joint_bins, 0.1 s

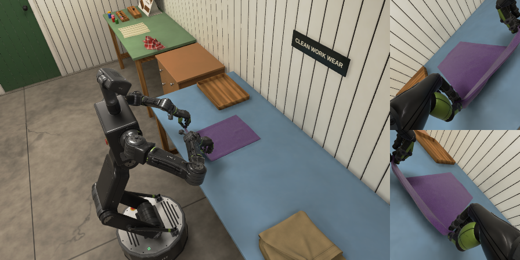R joints 71 52 -94 124 35 -61 66, 439 -135 105, 2 1 -100, 94 33 3, 0, tips 16 33 124, 21 48 125, 3 44 124, -13 47 121, -28 49 109. L joints 38 44 -56 125 28 -79 49, 433 130 104, 3 0 -100, -96 27 -2, 0, tips 16 -33 123, 21 -45 124, 6 -46 125, -13 -47 121, -28 -49 109. Torso joints 461. Base. Camera -60 -1300 1419, 27 69 -67, 90 -43 -9

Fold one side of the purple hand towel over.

135 125 127 119 140 132 121 0 128 128 128 128 128 128 128 128 128 128 128 128 128 128 128 134 125 129 121 133 126 124 0 128 128 128 128 128 128 128 128 128 128 128 128 128 128 128 128 128 128 128
